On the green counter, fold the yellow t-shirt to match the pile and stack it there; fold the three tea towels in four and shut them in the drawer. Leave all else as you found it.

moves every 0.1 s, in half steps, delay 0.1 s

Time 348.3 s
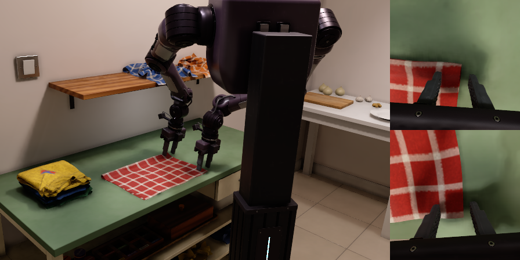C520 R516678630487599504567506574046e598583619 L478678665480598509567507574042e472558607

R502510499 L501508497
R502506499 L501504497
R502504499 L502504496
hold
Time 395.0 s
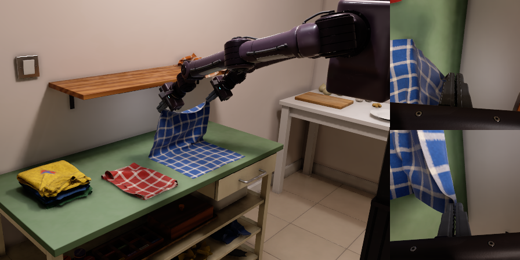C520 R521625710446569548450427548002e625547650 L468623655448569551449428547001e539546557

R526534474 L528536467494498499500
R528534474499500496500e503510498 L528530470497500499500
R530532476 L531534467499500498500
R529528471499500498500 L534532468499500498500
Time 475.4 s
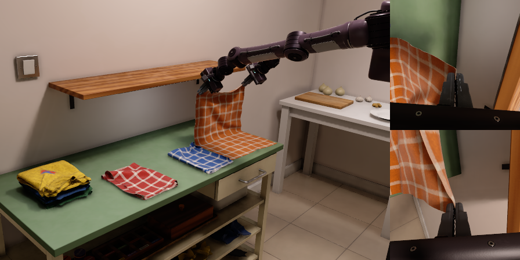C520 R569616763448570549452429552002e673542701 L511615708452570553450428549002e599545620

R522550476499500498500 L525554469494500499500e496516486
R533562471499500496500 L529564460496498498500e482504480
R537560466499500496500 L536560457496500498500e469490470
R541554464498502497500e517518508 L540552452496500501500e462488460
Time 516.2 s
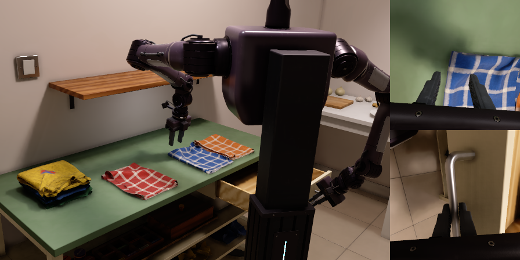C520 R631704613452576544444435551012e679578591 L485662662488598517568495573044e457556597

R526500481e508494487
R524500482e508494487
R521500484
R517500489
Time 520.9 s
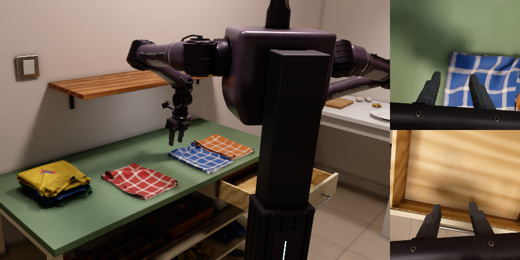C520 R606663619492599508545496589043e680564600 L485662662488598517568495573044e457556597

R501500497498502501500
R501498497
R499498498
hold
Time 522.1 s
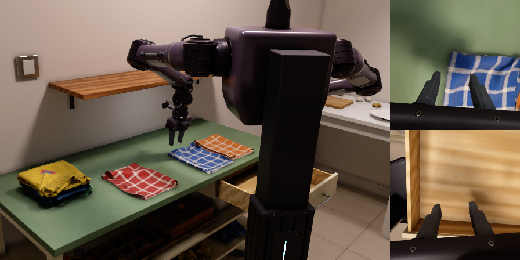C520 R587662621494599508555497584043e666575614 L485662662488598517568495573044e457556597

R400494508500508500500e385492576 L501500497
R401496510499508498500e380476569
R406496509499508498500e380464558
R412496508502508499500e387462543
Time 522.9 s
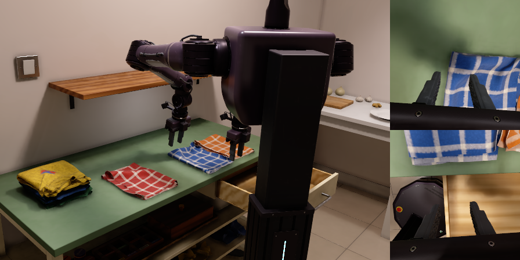C520 R547662625497600508564496577046e619569637 L485663662488598517568495573044e457556597

R429508508502502499500e422498494 L500504500
R429510508502504499500e425506487 L498506501502500499500
R432510506 L497506499
R438510505502502499500 L497506499501502497500
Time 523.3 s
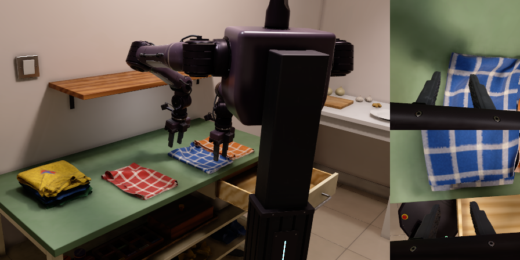C520 R531664628498600509566494575046e602568635 L484664662489598518568494573044e457557597

R450510504502502499500 L500506500
R459508503500502500500 L500504500500500500503
R472506501500502500500 L502502499500500500500
R486502500503502501500 L502500499
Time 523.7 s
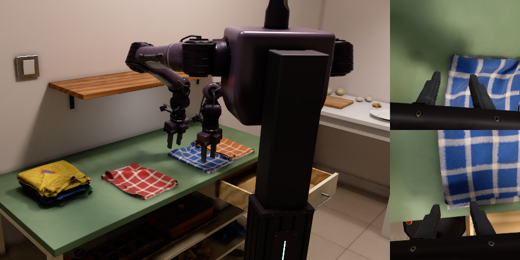C520 R520666629499600509567494574046e589570631 L484666662490598518569494573044e457558597

R496500501503502501500
hold
hold
hold
hold
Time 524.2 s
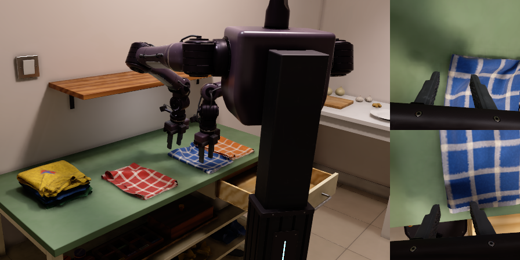C520 R519667629500599510568493573046e587571630 L484666662490598518569494572047e456558597

hold
hold
R503498498
R506498498 L503498498
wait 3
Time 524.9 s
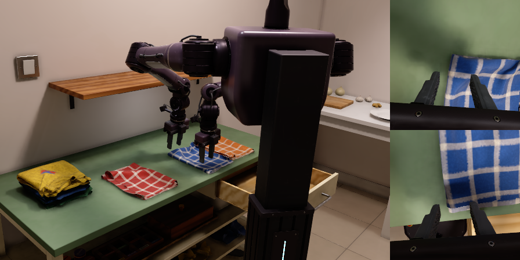C520 R519667629500599510568493573046e587571630 L484666662490598518569494573047e456558597

R502508499 L502508499502500499497
R499518498500500500497 L502518499
R496528498 L501528497
R496536498 L502536499
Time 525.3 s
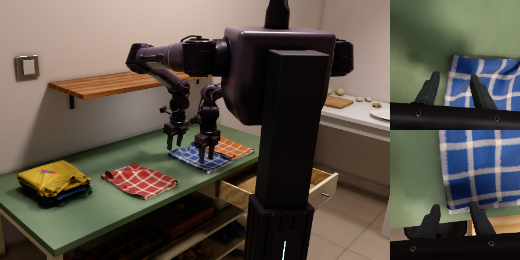C520 R519669629500599510568493573046e587572629 L484668662491598518569493572047e457559597

R497536499 L502538499
R499530498 L502532499
R502522499 L501522497500498500500
R503516498 L502514499
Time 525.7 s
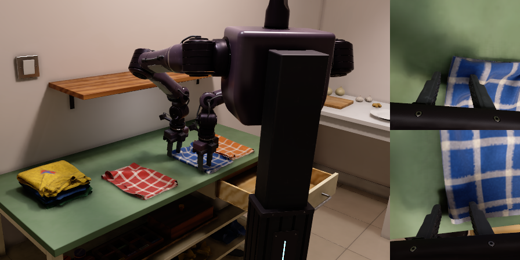C520 R518677629500599510568493573043e584576627 L484676663491598518569493572044e459564598

R502510499 L502508499
R502506499 L502506499
hold
hold
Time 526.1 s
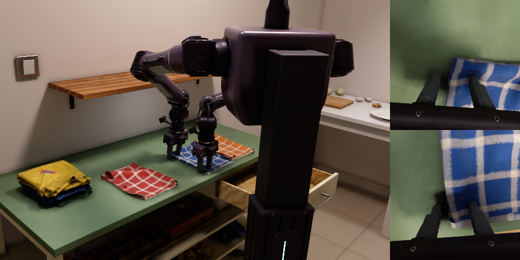C520 R518679629500599510568493573043e584577626 L484679663491598518568493573044e460565598

hold
hold
R503500501498500501497 L503500498500502500495
R504500499498500501493 L504500499500502500492
R506500501 L506500501
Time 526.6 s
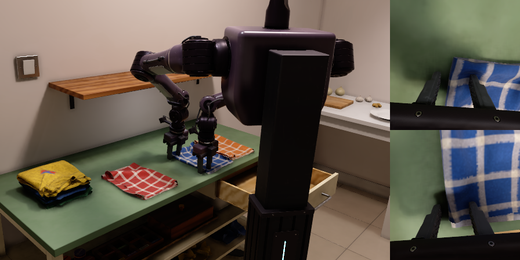C520 R518679629500600510568493573043e584577626 L484679663491598518568493573044e460566598

R507500503500500500490 L507500503500500500492
R506500501 L506500501
R506502501500500500496e496494501 L504500499500500500497
R507502503 L506500501
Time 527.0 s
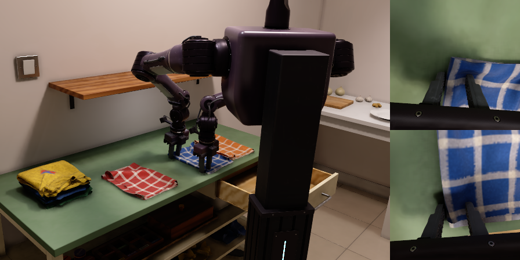C520 R518679630500600510568493573029e585577626 L484679663491598518568493573030e461566599

R506500501500500500497 L504500502500500500496
R507502503 L506500501
R507502503498500501496 L504500499500500500496
L506500501
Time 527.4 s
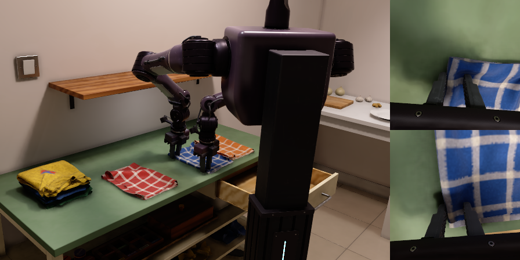C520 R519679630500600510568493573023e584576627 L485679664491598518568493573022e462566599

R507502503500502500495 L507500503500500500496
R508502504
R509502506502500499496 L507500503500500500496
R509502506 L507500503
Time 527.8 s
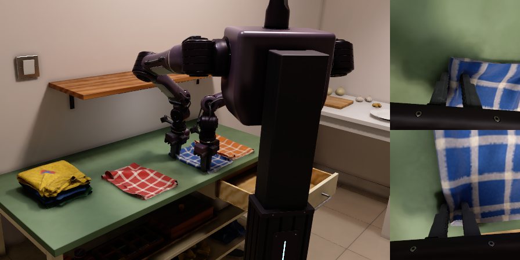C520 R519679631500600509568494573017e585576627 L485679664491598518568493573016e462566599

R510502508500500500492 L508500504500500500492
R511502509500500500492 L509500506500500500492
R512504511 L511502509502500499494
R511504509 L509500506502500499494
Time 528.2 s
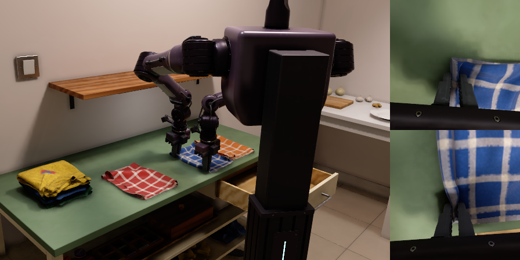C520 R520679631500600509567494574009e586576627 L486679665491598518568493573011e463566600

L507502503500500500495
R504502502501502502495 L506500501
R503500501 L504496499
R503496501 L503494501
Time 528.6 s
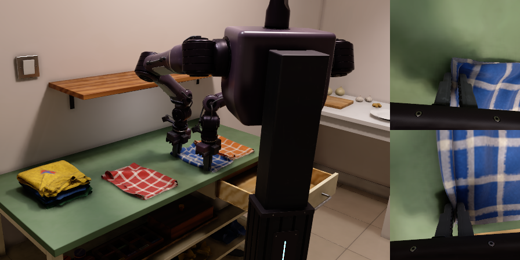C520 R521679632499600509568494573007e587576628 L487679666491598518568493573011e464566601

R503492501 L503494501
L503494501
hold
hold
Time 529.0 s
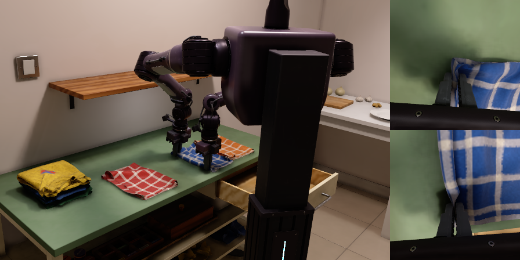C520 R521678633499600509568494573004e587575628 L487678666491598518568493573010e463566600

hold
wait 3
R503492498 L503490498501500502500
R504482499499500503500 L504482499501500504500
R506470501499500506500 L504468499
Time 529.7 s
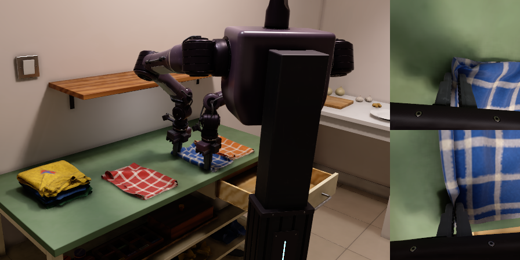C520 R521677633499600509568494573004e587575628 L487677666490598518568493573010e463565600

R507458500 L507458500498500504500
R509450499499500503500 L509450499499498506500
R509448499499498503500 L509446499
R509448499498500504500 L508448497498500504500
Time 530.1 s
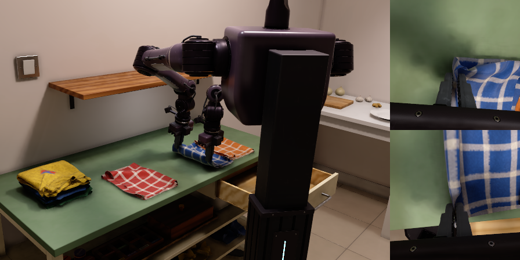C520 R522668633496600509568496573004e592571632 L488667666487598518568496573009e462561601

R508450497498500504500e522474515 L508450497498500504500e507472510
R512452492501500504500e519470514 L513450494501500504500
R515450490e522476512 L515450490
R520448487501500502500e522472512 L519450485499500503500
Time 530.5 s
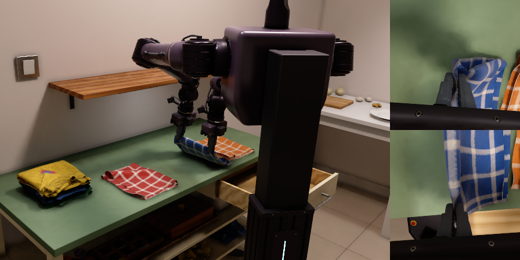C520 R524657632493599509568499573004e597565635 L490657666485597517568498573008e461554601

R522448483501500502500e520458513 L522446483499500503500
R526448481501500502500e520448513 L526446481501500504500
R527448480501500502500e522442512 L526450478
R526454481499500503500e522458507 L526454481501500502500
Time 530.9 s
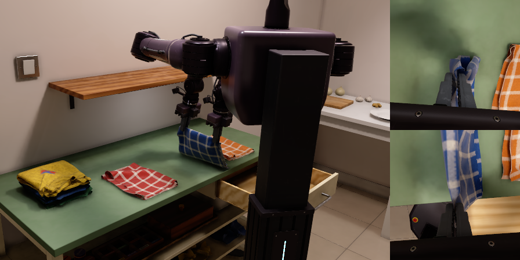C520 R529645629491599510568499573004e602557638 L495645662482597518568499573008e460549601

R522462483499500503500e522472505 L521460484502500503500e509474506
R516472487501500502500e517480503 L516472487e513472508
R511482491501500502500e510482501 L511482491499500503500e512478507
R506490494 L506490494e509492506
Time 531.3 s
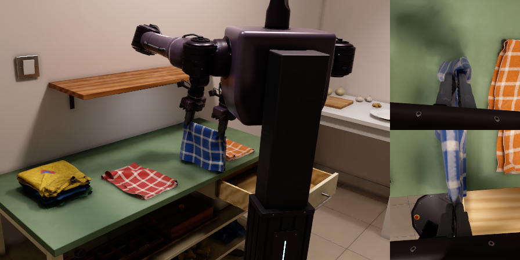C520 R532638626489599510568500573004e607549639 L498638659481596519568499573008e461543601

hold
hold
hold
hold
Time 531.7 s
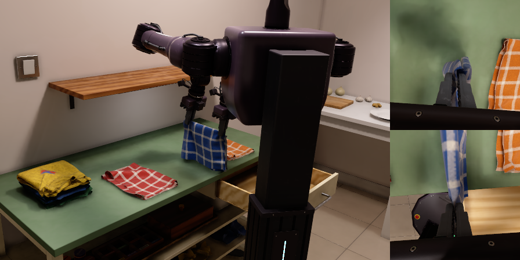C520 R533637626489599510568500573004e607548639 L499637659480596519568500573008e461542601

R503500498
hold
hold
hold
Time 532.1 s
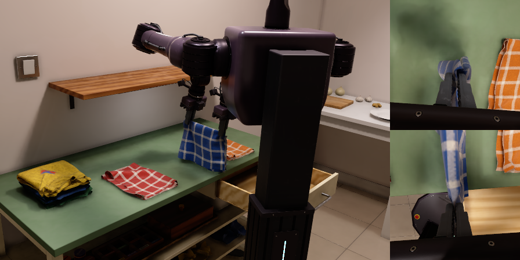C520 R533637625489599510568500573004e607548639 L499637659480596519568500573008e461542601

hold
hold
hold
hold
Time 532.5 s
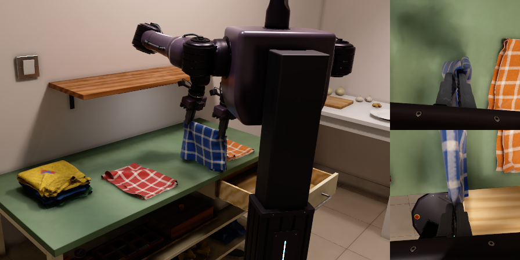C520 R533638625489599510568500573004e607548639 L499637659480596519568500573008e461542601

hold
hold
hold
hold
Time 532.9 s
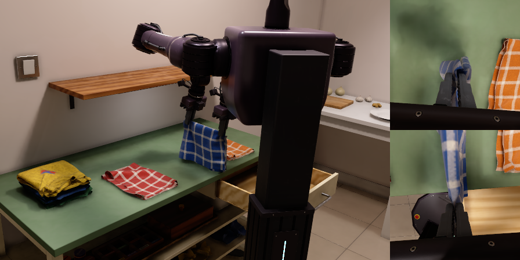C520 R533638625489599510568500573004e607548639 L499637659480596519568500573008e461542601

hold
hold
hold
hold
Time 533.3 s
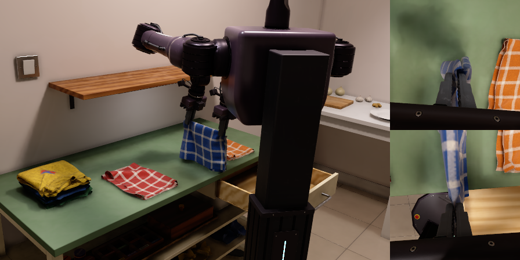C520 R533638625489599510568500573004e607548639 L499637659480596519568500573008e461542601

hold
hold
hold
hold
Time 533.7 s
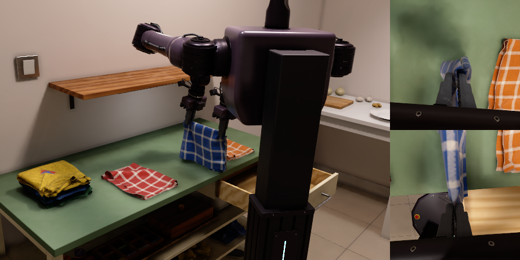C520 R533638625489599510568500573004e607548639 L499637659480596519568500573008e461542601

hold
hold
hold
hold
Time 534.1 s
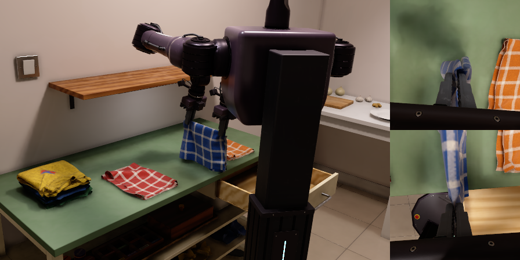C520 R533638625489599510568500573004e607548639 L499637659480596519568500573008e461542601

hold
hold
hold
hold
hold
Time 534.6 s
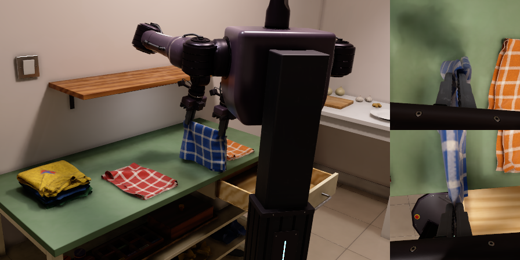C520 R533638625489599510568500573004e607548639 L499637659480596519568500573008e461542601

hold
hold
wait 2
B496497500
B487491500
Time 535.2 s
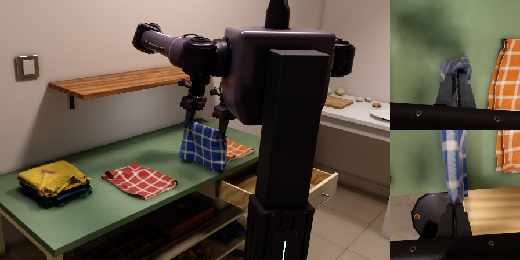C520 R533638625489599510568500573004e607548639 L499637659480596519568500573008e461542601

R505496497501500502500 B475482500
R509494492 B465475500
B458469500
B453466500
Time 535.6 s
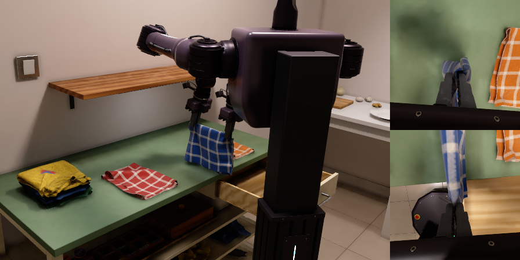C520 R541638618489599510568500573004e617548631 L507638651481596518568500573008e470541593

B452465500
B455467499
L497502502500498500500 B460471499
B468477500
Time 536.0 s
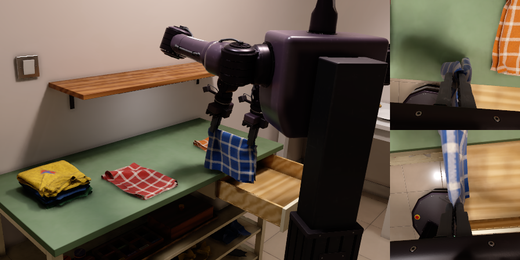C520 R561637600488599511568500573004e635548614 L527637633480596519568500573008e489542576

B478484500
B489492500
hold
hold
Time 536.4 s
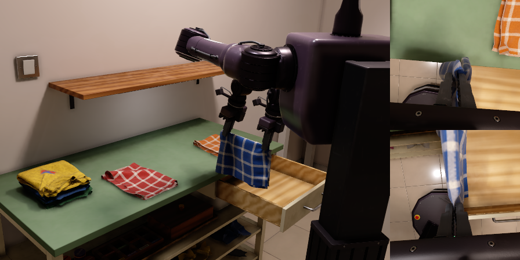C520 R571637591488599511568500573004e645548605 L537637625480596519568500574008e499542568

hold
hold
hold
hold
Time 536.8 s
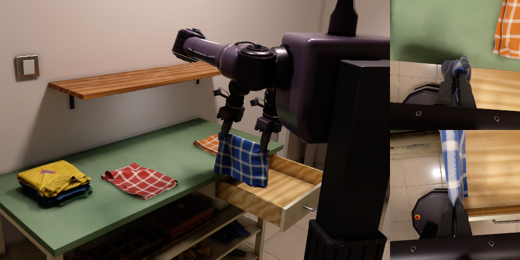C520 R570638592489599510568500573004e645548606 L536638626480596518568500574008e499542568

hold
hold
hold
hold
